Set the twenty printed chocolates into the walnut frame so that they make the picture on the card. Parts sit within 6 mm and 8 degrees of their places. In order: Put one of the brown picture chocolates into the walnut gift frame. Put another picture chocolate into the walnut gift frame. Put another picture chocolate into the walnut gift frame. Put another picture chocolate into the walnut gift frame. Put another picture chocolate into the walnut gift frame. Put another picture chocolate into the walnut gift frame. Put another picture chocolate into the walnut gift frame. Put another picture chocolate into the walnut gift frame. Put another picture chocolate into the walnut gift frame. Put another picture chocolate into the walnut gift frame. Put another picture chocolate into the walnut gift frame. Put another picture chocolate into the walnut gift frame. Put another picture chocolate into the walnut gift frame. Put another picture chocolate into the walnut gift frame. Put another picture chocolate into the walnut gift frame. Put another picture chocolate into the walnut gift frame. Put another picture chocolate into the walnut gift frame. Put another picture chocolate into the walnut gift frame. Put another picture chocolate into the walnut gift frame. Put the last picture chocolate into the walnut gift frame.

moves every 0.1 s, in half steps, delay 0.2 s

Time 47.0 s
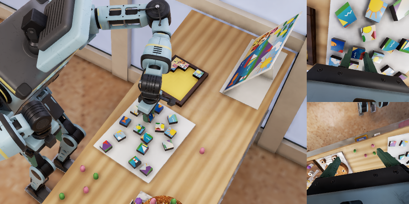C555 R424842440501600500556500583110e360805400 L512887509500600500450500413035e517820583

L543484620500450500500e481502618
Re504506498 L549496632500426500500e469508628
L549498632502410500500e461514622
L545500626502402502500
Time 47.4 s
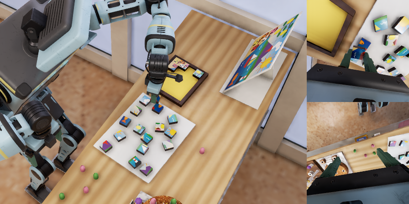C555 R424842440501600500556499583110e360805400 L519881530500600499476500403035e514818603

L542502616502402500500
L536508600502410500500
L530512580502420500500
L522514556502436500500
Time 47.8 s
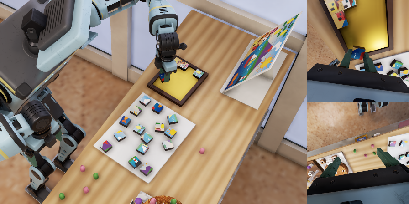C555 R424842440501600500556499583110e361805400 L528881557500600499546500411035e504823628

L514514536502454500500
L506510518502474500500
L502506508500490500500
hold
